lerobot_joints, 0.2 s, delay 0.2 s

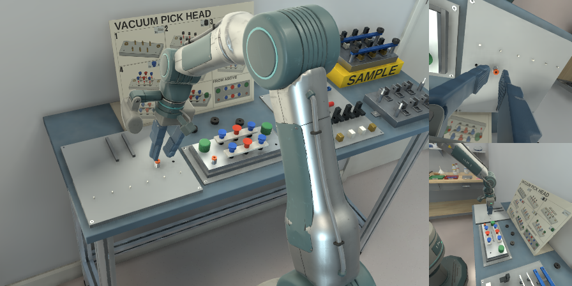R joints 0 27 105 16 48 -7, 563 53 48, 2 21 -98, 6 98 21, 22. Torso joints 104. Camera -151 403 824, 60 -44 -67, -51 -86 11
{"j1.pos": -0.2, "j2.pos": 27.0, "j3.pos": 104.7, "j4.pos": 16.0, "j5.pos": 48.3, "j6.pos": -6.9, "grip.pos": 24, "t1.pos": 104.3}

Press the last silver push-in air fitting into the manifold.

{"j1.pos": -0.3, "j2.pos": 28.3, "j3.pos": 105.2, "j4.pos": 16.4, "j5.pos": 46.6, "j6.pos": -7.5, "grip.pos": 24, "t1.pos": 104.3}
